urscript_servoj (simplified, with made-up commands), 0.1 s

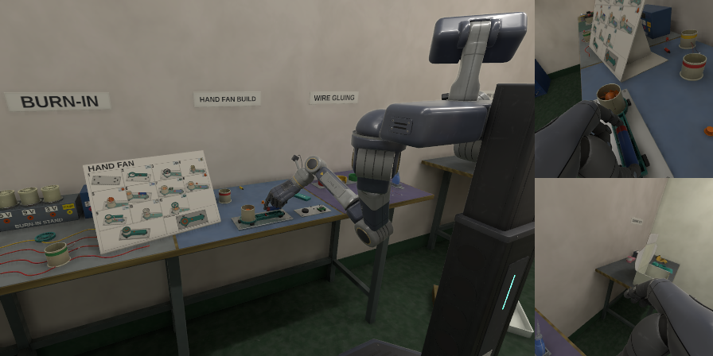R joints 97 74 -44 127 44 -105 75, 355 -493 333, 50 -14 -85, 26 -91 31, 96, tips 15 -12 123, 21 106 124, 4 106 125, -13 107 122, -28 104 102. L joints -49 30 53 100 -57 -85 79, 512 272 55, 41 0 -91, -1 -100 0, 36, tips 15 -18 124, 15 -94 127, 7 -44 63, -10 -42 56, -22 -42 51. Torso joints 536. Base. Camera -427 741 533, 86 -39 -32, -41 -91 1
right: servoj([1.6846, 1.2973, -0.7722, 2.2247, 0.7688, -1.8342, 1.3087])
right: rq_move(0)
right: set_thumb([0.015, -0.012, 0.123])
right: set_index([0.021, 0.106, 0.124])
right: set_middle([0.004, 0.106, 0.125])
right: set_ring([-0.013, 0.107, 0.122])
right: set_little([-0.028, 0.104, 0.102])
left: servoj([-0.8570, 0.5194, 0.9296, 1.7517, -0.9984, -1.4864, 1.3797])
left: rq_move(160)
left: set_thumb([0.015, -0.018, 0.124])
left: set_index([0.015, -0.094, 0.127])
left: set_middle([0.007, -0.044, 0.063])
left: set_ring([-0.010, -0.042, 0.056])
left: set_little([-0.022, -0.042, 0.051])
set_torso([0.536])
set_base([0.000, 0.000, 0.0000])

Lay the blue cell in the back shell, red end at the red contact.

left: servoj([-0.8640, 0.5113, 0.9325, 1.7388, -1.0038, -1.4852, 1.4082])
left: rq_move(200)
left: set_thumb([0.016, -0.027, 0.123])
left: set_index([0.015, -0.087, 0.128])
left: set_little([-0.021, -0.042, 0.051])
set_base([0.000, 0.000, -0.0001])
